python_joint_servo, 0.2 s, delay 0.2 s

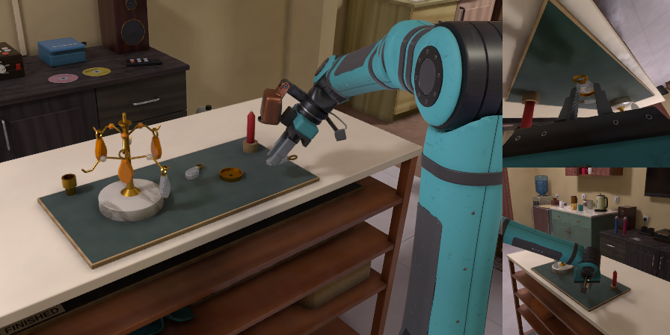R joints 43 3 110 37 70 -99, 594 -317 67, 40 41 -82, -68 74 4, 28. Camera -57 567 615, 56 -69 -47, -77 -64 3
arm.servo_j([0.744, 0.058, 1.925, 0.654, 1.217, -1.730])
arm.gripper.move(0.028)

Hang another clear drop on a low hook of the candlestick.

arm.servo_j([0.550, 0.061, 1.850, 0.398, 1.092, -1.131])
arm.gripper.move(0.025)
